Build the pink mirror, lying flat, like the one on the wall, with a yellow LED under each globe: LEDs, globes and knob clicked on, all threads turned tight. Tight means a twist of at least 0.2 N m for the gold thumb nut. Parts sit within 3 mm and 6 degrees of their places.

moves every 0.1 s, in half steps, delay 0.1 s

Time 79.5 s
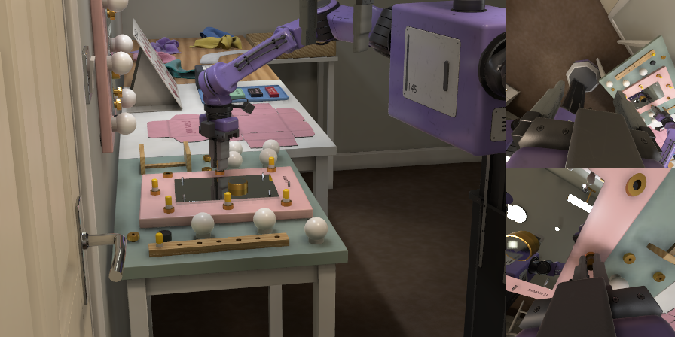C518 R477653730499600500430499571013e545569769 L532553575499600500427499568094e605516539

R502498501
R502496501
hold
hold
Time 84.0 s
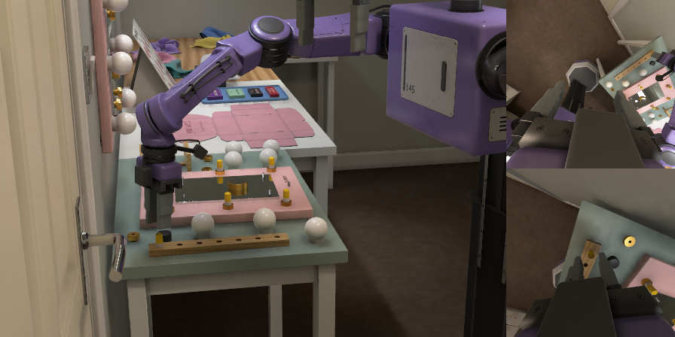C518 R451648625494600495437500578031e508568686 L531553575500600500427500568094e605516539

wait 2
R500510500
R500520500
R500534500
R500544500
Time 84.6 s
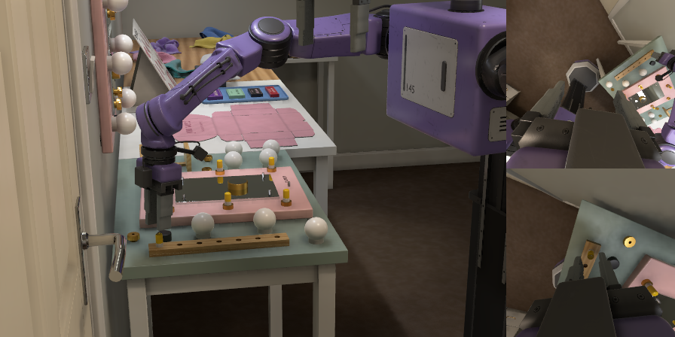C518 R451649625494600495437500578031e508569686 L531553575500600500427500568094e605516539

R500544500
R500536500
R500522500
hold
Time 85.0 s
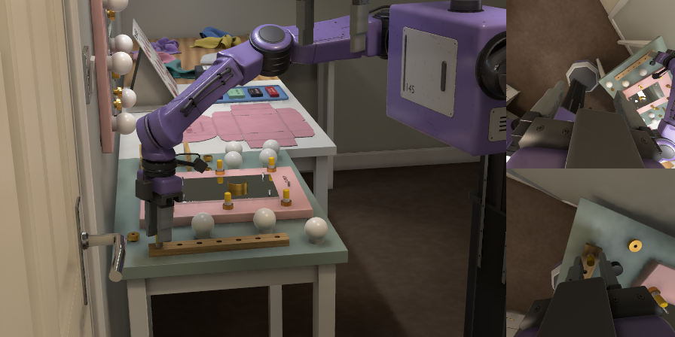C518 R451656625494600495437500578031e509573684 L531553575500600500427500568094e605516539

hold
R500502500500500500469
hold
R500500500
